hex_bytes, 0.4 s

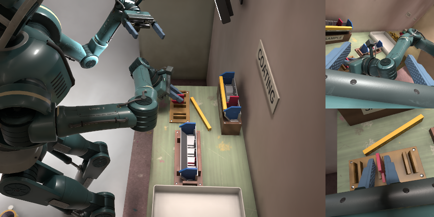R 56 836 858, 72 69 -3, -4 0 -100, 19. L -58 613 955, 48 16 -86, -78 -36 -51, 110. Base. Camera 891, -1 72 69, 100 1 0

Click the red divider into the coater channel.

800800800800800800FFC800800800800800800000800800800
